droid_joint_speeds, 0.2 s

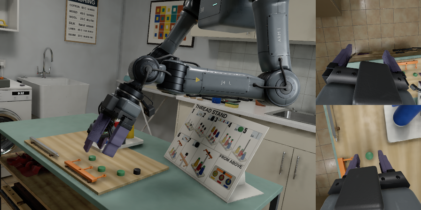R joints 26 9 -69 57 -3 -72 118, 466 -124 871, 30 -39 -87, -79 -61 0, 56. L joints -17 11 -1 114 11 -71 18, 428 334 1050, 44 18 -88, 39 -92 0, 94. Torso joints 705. Base. Camera 419 979 1280, -18 -97 -19, -98 16 10

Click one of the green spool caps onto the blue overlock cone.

[0.00, -0.03, 0.03, -0.05, -0.02, 0.02, -0.01, 0.40, 0.01, 0.00, 0.00, 0.00, 0.00, 0.00, 0.00, 0.00, 0.000, 0.000, 0.000, 0.00]
